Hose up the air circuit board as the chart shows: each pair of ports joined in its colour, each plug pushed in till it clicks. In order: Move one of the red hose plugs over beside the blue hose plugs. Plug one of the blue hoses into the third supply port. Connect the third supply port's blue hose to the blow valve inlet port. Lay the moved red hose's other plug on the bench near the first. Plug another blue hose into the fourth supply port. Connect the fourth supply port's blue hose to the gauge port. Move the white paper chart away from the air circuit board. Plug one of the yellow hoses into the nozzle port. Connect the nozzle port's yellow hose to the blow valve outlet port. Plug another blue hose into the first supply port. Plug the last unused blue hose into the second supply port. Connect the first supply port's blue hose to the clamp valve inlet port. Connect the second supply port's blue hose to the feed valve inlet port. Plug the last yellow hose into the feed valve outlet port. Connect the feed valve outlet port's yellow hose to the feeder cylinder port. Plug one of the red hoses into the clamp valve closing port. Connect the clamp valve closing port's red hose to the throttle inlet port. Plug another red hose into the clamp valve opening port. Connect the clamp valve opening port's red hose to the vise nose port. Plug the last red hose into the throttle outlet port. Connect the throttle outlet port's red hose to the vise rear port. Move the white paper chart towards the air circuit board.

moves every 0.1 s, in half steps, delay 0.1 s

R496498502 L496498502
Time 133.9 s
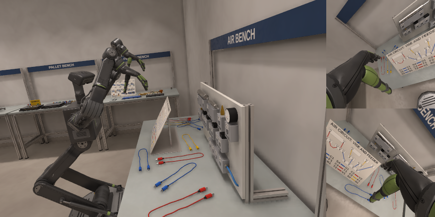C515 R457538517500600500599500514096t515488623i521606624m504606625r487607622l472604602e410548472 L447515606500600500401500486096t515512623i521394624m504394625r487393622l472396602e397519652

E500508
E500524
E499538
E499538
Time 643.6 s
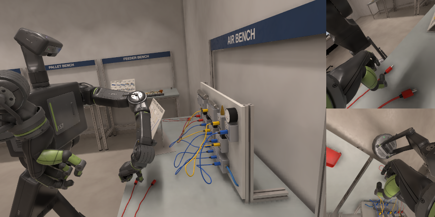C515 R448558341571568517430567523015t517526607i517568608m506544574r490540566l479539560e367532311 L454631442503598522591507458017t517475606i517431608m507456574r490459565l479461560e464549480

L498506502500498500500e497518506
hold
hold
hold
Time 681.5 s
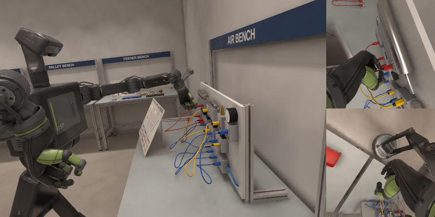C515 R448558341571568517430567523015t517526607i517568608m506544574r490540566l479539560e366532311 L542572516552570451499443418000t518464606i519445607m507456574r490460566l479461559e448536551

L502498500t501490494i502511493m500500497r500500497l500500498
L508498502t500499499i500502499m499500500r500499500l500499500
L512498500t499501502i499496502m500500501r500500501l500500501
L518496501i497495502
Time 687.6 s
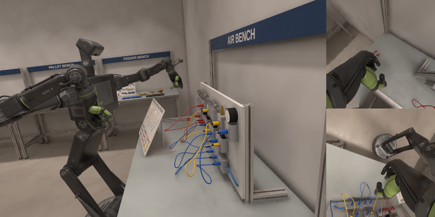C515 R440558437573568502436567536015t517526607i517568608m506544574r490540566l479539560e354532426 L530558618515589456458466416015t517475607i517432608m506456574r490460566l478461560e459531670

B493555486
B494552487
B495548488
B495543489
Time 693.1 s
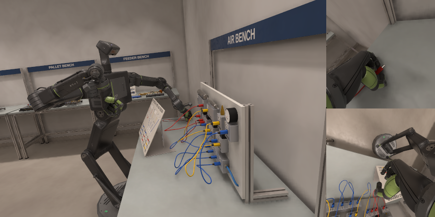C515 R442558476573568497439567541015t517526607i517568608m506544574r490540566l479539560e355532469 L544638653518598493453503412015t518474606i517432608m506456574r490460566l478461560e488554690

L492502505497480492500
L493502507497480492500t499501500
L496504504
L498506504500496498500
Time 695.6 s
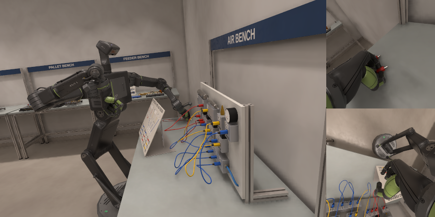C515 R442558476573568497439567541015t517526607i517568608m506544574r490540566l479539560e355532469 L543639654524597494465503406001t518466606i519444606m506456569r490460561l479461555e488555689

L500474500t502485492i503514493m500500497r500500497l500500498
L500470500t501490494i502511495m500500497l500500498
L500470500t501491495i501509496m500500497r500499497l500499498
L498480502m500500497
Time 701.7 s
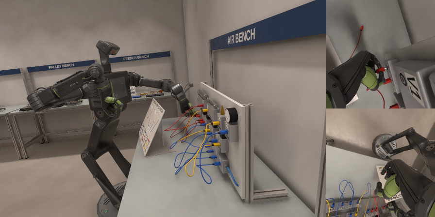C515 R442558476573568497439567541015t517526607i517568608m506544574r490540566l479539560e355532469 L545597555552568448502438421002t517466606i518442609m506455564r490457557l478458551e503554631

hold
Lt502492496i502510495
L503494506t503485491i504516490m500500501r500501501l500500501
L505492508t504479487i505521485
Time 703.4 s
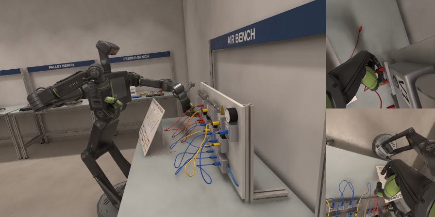C515 R442558476573568497439567541015t517526607i517568608m506544574r490540566l479539560e355532468 L548597555552568448502438421002t517466607i518443609m506455563r489457556l478459551e503554631

L468502497t499505501i499496500
L466502499t499508501i499492499m500501505r500502503l501501504
L478498502t500505499m500501506r500501503l501501503
L492498503t501500499i500496499m500500507r500502506l501502506
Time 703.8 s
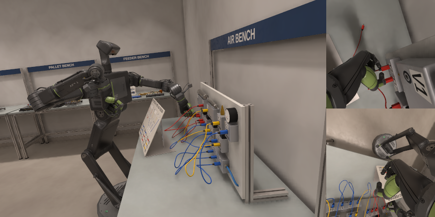C515 R442558475573568497439567541015t517526607i517568608m506544574r490540566l479539560e355532469 L542597555553568448502438421011t516473608i518436608m506456565r490458558l478459553e503555631

Lm500500506r500501503l500501503
Li500501500m500500505r500500502l500500503
Lr500500502l500500502
Lm500500502
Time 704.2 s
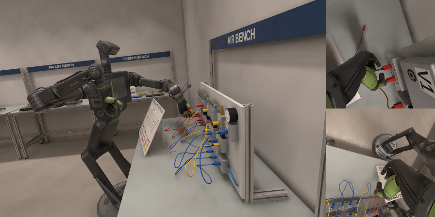C515 R442558476573568497439567541015t517526607i517568608m506544574r490540566l479539560e355532469 L542598555553568449502438421011t517471607i518434608m506456573r490459562l478460557e502555631

Lr500500502l501500502
L498496502r500500502
Ll501500501
hold
Lr500501501
hold
Lt500495500i500505500
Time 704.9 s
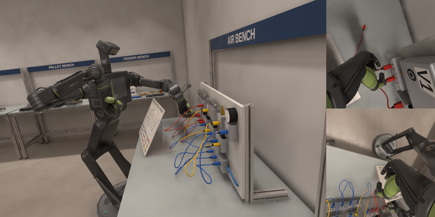C515 R442558476573568497439567541015t517526607i517568608m506544574r490540566l479539560e355532469 L542597555553568449502438421010t517471607i517435608m506456574r490460565l479461559e502555631

hold
Li501505500
Li501505500
Lt500499500
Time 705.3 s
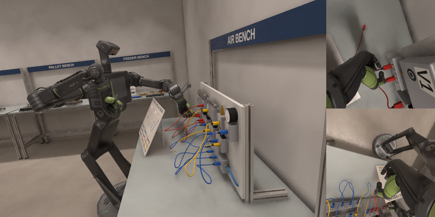C515 R442558476573568497439567541015t517526607i517568608m506544574r490540566l479539560e355532469 L542597554553568448502438421003t517466607i518440608m506456574r490460566l479461559e502555631

Lt500502500i500501500
Lt501496497i501506496m500500499r500500499l500500499
Lt500497500i500501500m500500501r500500501l500500501
Lt501496498i501505498m500500499r500500499l500500499
Lt501491495i502510495m500500497r500499497l500500498
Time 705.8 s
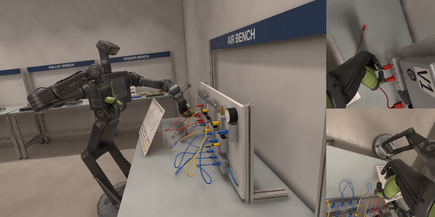C515 R442558476573568497439567541015t517526607i517568608m506544574r490540566l479539560e355532469 L542597555553568449502438421000t518464605i519445607m506456573r490460565l479461559e502555631

L502498502t502487492i503514491r500500497l501500497
L510498501t501491496i501510495m500500497r500500497l501499497
L516496503t500497499i499505498m500500497r500500497
L520496504t500499501i500503500m500500497l501499498
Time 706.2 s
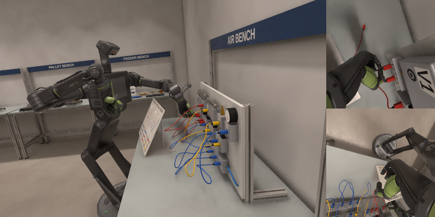C515 R441558476573568497439567541015t517526607i517568608m506544574r490540566l479539560e355532469 L542598554552568448502438421000t518461604i519447606m506456570r490460562l479460556e502555631

L524496504t500500501i500502500m500500497r500500497l500500498
L526498504t501500501m500500497r500499497l500500498
L524496504i500502500r500499498
L524496504t501500501m500500501r500499500
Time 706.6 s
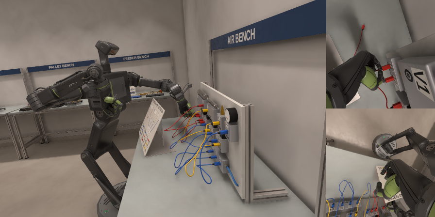C515 R441558476573568497439568541015t517526607i517568608m506544574r490540566l479539560e355532468 L543598554552568448502438421000t517463605i519446606m507456566r490459559l479460554e502555630

L516496505r500500502l500500501
L504496504t501500500i500502501m500500503l500500502
L498496504r500500502
Lm500500502r500500502
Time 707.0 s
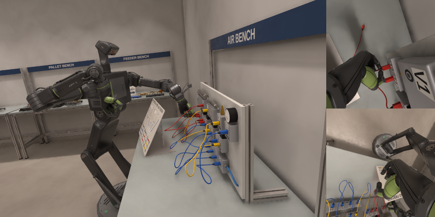C515 R442558476573568497439567541015t517526607i517568608m506544574r490540566l479539560e355532468 L543597555553568448502438421000t517464606i519446607m507456568r490459560l478460555e502555631

L500496502i500501500l501501501
Lm500500502r500501502l501501502
L498496502
Li500501500m500500502r500500502e502490500
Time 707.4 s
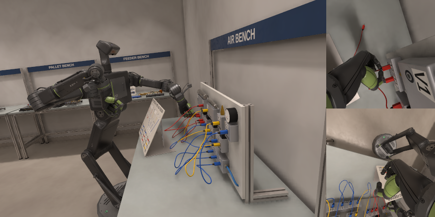C515 R442558476573568497439567541015t517526607i517568608m506544574r490540566l479539560e355532469 L543597555553568449502438421000t517464606i519445608m507456570r490459562l479461557e503555631

Lt501500500l500500501e508470499
Lr500500501e510454501
Lm500500501e510446499
Le508444495
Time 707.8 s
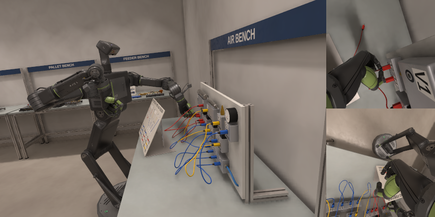C515 R442558476573568497439567541015t517526607i517568608m506544574r490540566l479539560e355532469 L543597554553567448502438421000t518464606i519445608m507457571r490459564l479461558e504546631

Lt499500500r500500501e505444491
L498498504l500500501e503444490
Lm499500501e501448490
Re500498500 Le499460488
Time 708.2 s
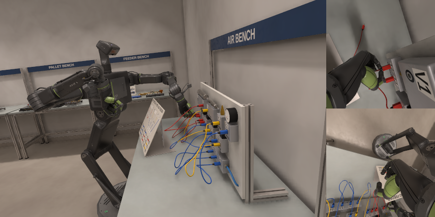C515 R442558476573568497439567541015t517526607i517568608m506544574r490540566l479539560e355532469 L543597554553567448502438421000t517464606i519445608m507457572r490459565l478461558e505535630

hold
hold
hold
L489482513504500502500
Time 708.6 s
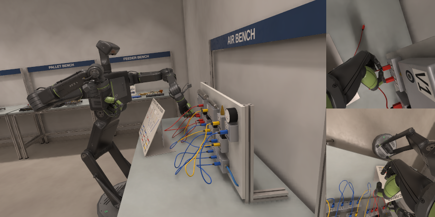C515 R442558476573568497439567541015t517526607i517568608m506544574r490540566l479539560e355532469 L543597554553567448502438421000t517464606i519445608m506457573r490459565l478461559e505532629

L476466526508496503500t500503501i499497500
L464460551519488508500t500507501i499490500m500500501r500500501
L461470576527478514500t500510501i498486500m500500502l501500501
L466490589532472519500t500508501
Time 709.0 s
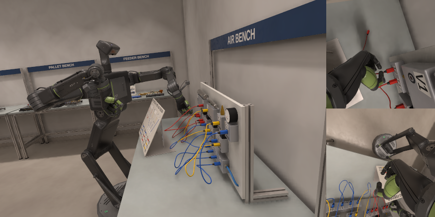C515 R442558476573568497439567541015t517526607i517568608m506544574r490540566l479539560e355532469 L538592560552573455507444417002t517467607i518442608m506457573r490459565l478461559e505528631

L474512595532468523500t500505500
L482530596530466523500t500502499
L488542593526468522500
L494550591524470522500e502524520
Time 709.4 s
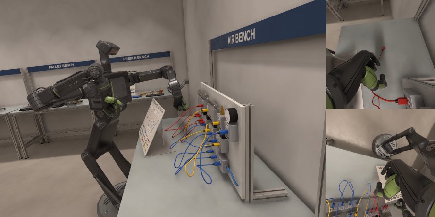C515 R442558476573568497439567541015t517526607i517568608m506544574r490540566l479539560e355532469 L532596583545588488536469412016t517475607i517431608m506457574r490459566l479461560e506530636

L498554589522472520500e501512512
L499560582520472520500e501522508
L503566576518472518500e500538504
L502578570516474519500
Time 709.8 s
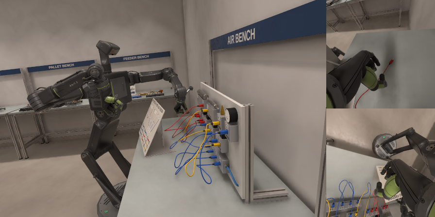C515 R442558476573568497439567541015t517526607i517568608m506544574r490540566l479539560e355532469 L531609602531595510557489419016t517475606i517431608m506457574r490459566l479461560e506535639

L501580560514478517500
L500574544511482513500
L498564526507488509500
L499544514503494506500
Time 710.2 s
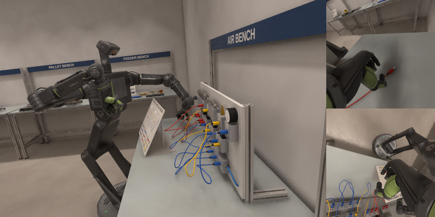C515 R442558476573568497439567541015t517526607i517568608m506544574r490540566l479539560e355532469 L531626613518596523570504429016t517475606i517431608m506457574r490459566l479461560e505547636

L499528508500496502500
L498514504500498500500
L498506502
L498502502500500500500
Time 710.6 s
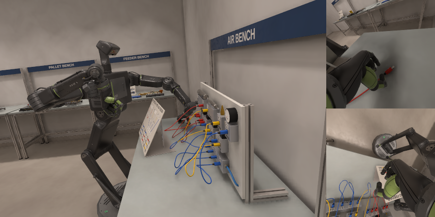C515 R442558476573568497439567541015t517526607i517568608m506544574r490540566l479539560e355532469 L531632614515596524572506431016t517475606i517431608m506457574r490459566l479461560e504550635

hold
hold
hold
L511510509498500498500
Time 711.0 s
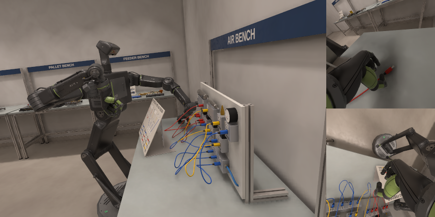C515 R442558476573568497439567541015t517526607i517568608m506544574r490540566l479539560e355532469 L531632614515596524572507431016t517475606i517431608m506457574r490459566l479461560e504551635

L519520514498498498500
L518526518496498496500
L510524517496498496500
L505520514
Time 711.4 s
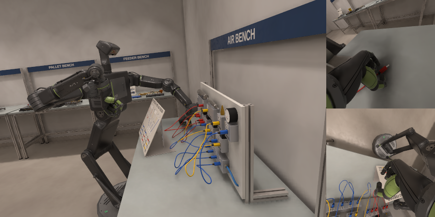C515 R442558476573568497439567541015t517526607i517568608m506544574r490540566l479539560e355532469 L535637617516596522573503432016t517475606i517431608m506457574r490459566l479461560e503554635

L501514508
L500508504
hold
hold
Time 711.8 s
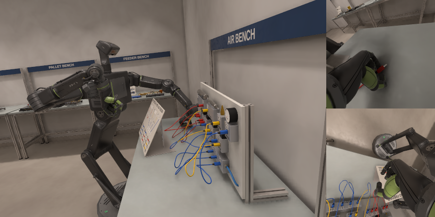C515 R441558475573568497439567541015t517526607i517568608m506544574r490540566l479539560e355532469 L535639618517596522573503432015t517475605i517431608m506457574r490459566l479461560e503555635

L498504504t500501502
Lt500496502i501506500
hold
L496506504t500496501
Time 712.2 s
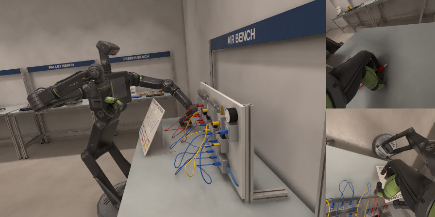C515 R442558476573568497439567541015t517526607i517568608m506544574r490540566l479539560e355532469 L535638618517596522573502431011t517472606i518435608m506457574r490459566l479461560e503555635

Li500506500
Li501506500
Lt500498501i501506500
Lt500497501i501506500
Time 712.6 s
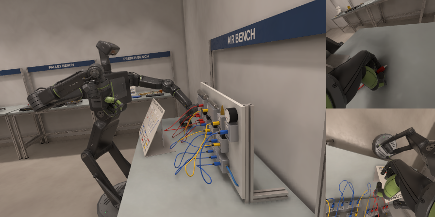C515 R442558476573568497439567541015t517526607i517568608m506544574r490540566l479539560e355532469 L535639618517596522573502432006t518470606i519441609m506457574r490459566l479461560e503555635

Lt500500501i500501499
Lt500492497i501508495m500500498r500500499l500500499
Lt501484492i503515489m500500497r500500497l500500497
Lt502479489i505520486m500500497
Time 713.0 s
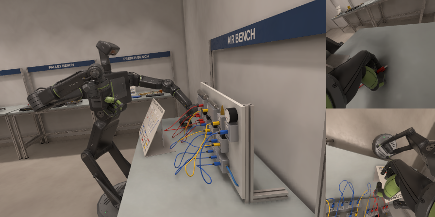C515 R442558476573568497439567541015t517526607i517568608m506544574r490540566l479539560e355532469 L535639618517596522573503432003t518468605i518443608m506457573r490459565l479461559e503555635

Lm500500497r500500497
Lt502480490i505521487m500500497r500500497l501499498
Lm500500497l501499498
L496502504i505521486m500500497r500500497l501499498
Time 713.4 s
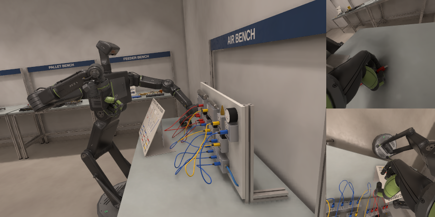C515 R441558476573568497439567541015t517526607i517568608m506544574r490540566l479539560e355532469 L535639618517596522573503432001t519466605i519443608m506457569r490459561l479460555e503555635

L496500504t502480488m500500497r500500497l500500498
L498494504t501481489i504520487m500500497l500500498
L498484504t501481488i504520486m500500497r500499497l500500498
L498476504t501482489i504519487m500500497l500499498
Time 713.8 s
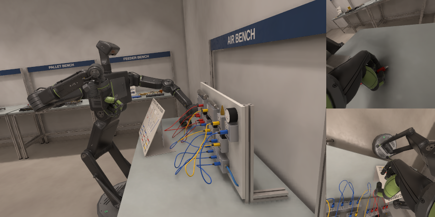C515 R442558476573568497439567541015t517526607i517568608m506544574r490540566l479539560e355532469 L535637618516596522573503432000t518466606i519444608m506457565r490459558l479460553e503554636

L498470502t501486492i503515490r499499498
L498470502t501491495i502511493m500499498r499499498l500499498
L498480502t501492495i502510493
Lm500498499r500499499l500499499
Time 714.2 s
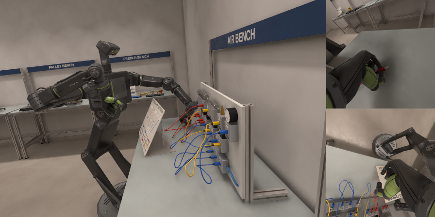C515 R441558476573568497439567541015t517526607i517568608m506544574r490540566l479539560e355532469 L535632618517596522573503432001t518466606i519444609m506456563r490458556l478459551e504550638

Lr500499500
hold
hold
hold
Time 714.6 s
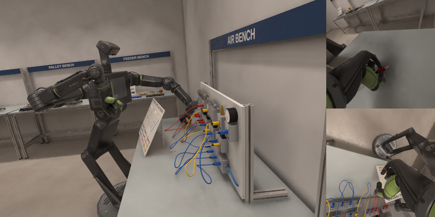C515 R442558476573568497439567541015t517526607i517568608m506544574r490540566l479539560e355532469 L535632618516596522573503432001t518466606i520444608m506455562r490457556l478458550e504550638

L498478496498502496500t500494496i500508495
L499456488495506492500t500496497i500507496
L499436470489510485500
L498428452484512479500t500498498i501505497
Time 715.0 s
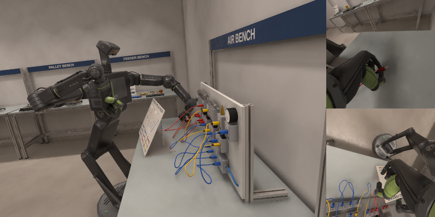C515 R442558476573568497439567541015t517526607i517568608m506544574r490540566l479539560e355532469 L535624614523596517570496429002t518466606i518443608m506455562r490457556l478458550e506544641

L497428440482516480500
L496432434482518480500t500499499i501505498
L496436430482520480500m500500501l500500501
L496436428484522481500i501504498r500500501l500501501
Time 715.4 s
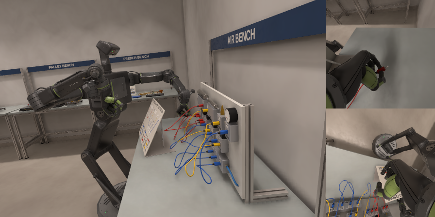C515 R442558476573568497439567541015t517526607i517568608m506544574r490540566l479539560e355532469 L535609599539592501558476422002t518466606i518443608m506455562r490457556l478458551e506534642

L494436428484524481500m500501502e498456476
L494436428486524483500t500499498r500500501l501501501
L494438428489524485500m500501502r500500501
L496438428489526485500l501500501
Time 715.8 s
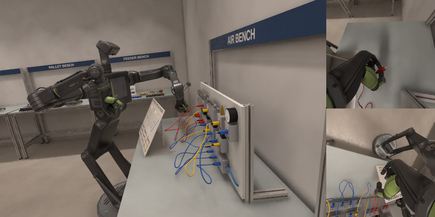C515 R442558476573568497439567541015t517526607i517568608m506544574r490540566l479539560e355532469 L534595582549585484539462416002t518466606i519443608m506456564r490457557l478459552e505525636

L498438430487526485500
L500436430487526485500r500500501l500500501
L504438429487526485500
L512440431487526487500
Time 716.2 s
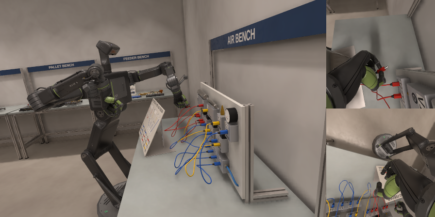C515 R442558476573568497439567541015t517526607i517568608m506544574r490540566l479539560e355532469 L534582566554577467518451415002t518466606i519443608m506456565r490458558l478459553e504518631

L521452444487522491500
L526464457489518493500
L526478476491512495500
L521490490494508497500i500503499m500500501
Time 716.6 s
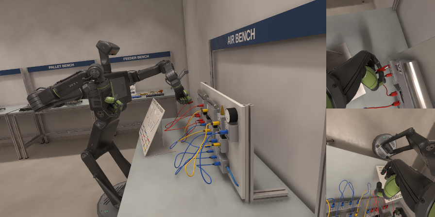C515 R442558476573568497439567541015t517526607i517568608m506544574r490540566l479539560e355532469 L539574555553572454503444417002t518466606i519443608m506456565r490457558l478459553e503516628

L514496501496504498500
L506498503498502498500
hold
hold
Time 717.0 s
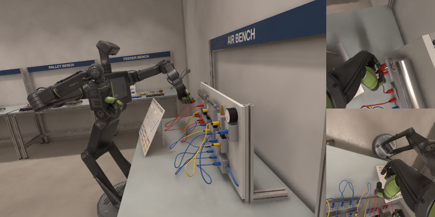C515 R442558476573568497439567541015t517526607i517568608m506544574r490540566l479539560e355532469 L542574555552570452501443418002t518466606i518443609m506456566r490457558l478459553e503516628

hold
hold
hold
hold
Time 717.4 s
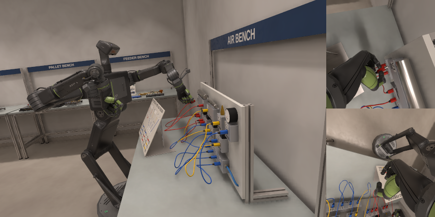C515 R442558476573568497439567541015t517526607i517568608m506544574r490540566l479539560e355532469 L542574555552570452501443418002t518466606i518443609m506456566r490457558l478459553e503516628

L498498504
hold
hold
hold
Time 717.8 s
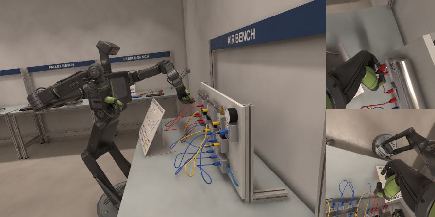C515 R442558476573568497439567541015t517526607i517568608m506544574r490540566l479539560e355532469 L541574555552570452501443418002t518466606i518443609m506456566r490457558l478459553e503516628

hold
hold
hold
hold
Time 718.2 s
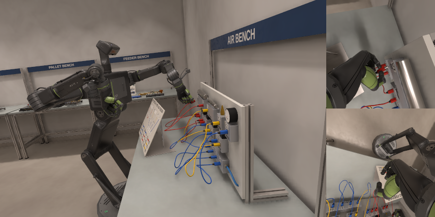C515 R442558476573568497439567541015t517526607i517568608m506544574r490540566l479539560e355532469 L542574555552570452501443418002t518466606i518443609m506456566r490457558l478459553e503516628

hold
L504498500
L508498497
L508498497
L506496499
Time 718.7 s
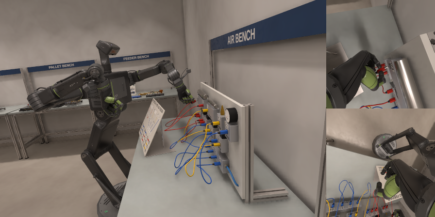C515 R442558476573568497439567541015t517526607i517568608m506544574r490540566l479539560e355532469 L543574554552570452501443418002t518466606i518443609m506456566r490457558l478459553e503517628

L504496504
L504498504
L506498503
L506498503
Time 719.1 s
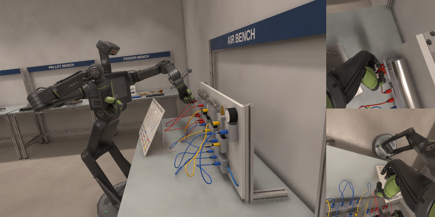C515 R442558476573568497439567541015t517526607i517568608m506544574r490540566l479539560e355532469 L544573554552570452501443418002t518466606i518443609m506456566r490457558l478459553e503517627

L504496504
L503496506i501504498
L501494506
L501492506i501505497m500500499
